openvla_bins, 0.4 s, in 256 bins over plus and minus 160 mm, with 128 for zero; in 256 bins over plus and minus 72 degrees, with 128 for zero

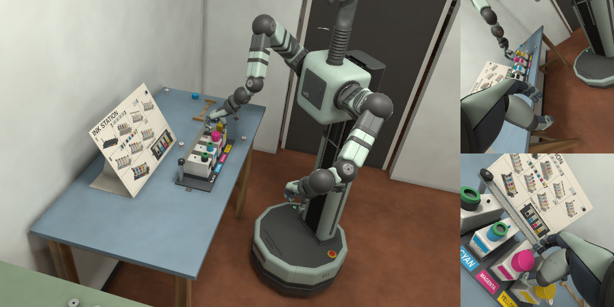R -61 -97 1652, -7 80 59, -98 -17 12, 50, tips 12 8 104, 20 71 105, 5 71 105, -9 34 55. L 208 161 1245, -7 80 59, 41 57 -72, 39, tips 13 -14 105, 20 -65 105, 5 -65 105, -8 -34 56. Base. Camera 1864, 7 -80 -59

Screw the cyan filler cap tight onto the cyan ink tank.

117 72 155 129 121 123 166 128 128 128 128 128 128 128 128 128 128 128 129 128 128 128 128 128 128 121 128 128 128 128 128 128 128 128 128 128 128 128 128 128 128
